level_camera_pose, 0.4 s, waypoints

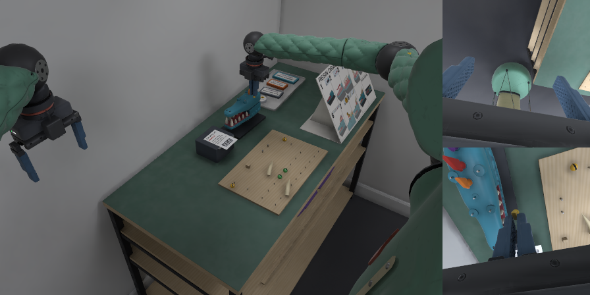R 102 806 1292, -1 100 -1, 78 0 -63, 5. L -360 509 579, 0 100 0, 58 0 81, 110. Base. Camera 1007, -2 65 76, 100 4 0
R526702573499600499578500437005 L410627395500600500558500581110 B500500500

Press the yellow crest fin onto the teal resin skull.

R518703587500600500577500437000
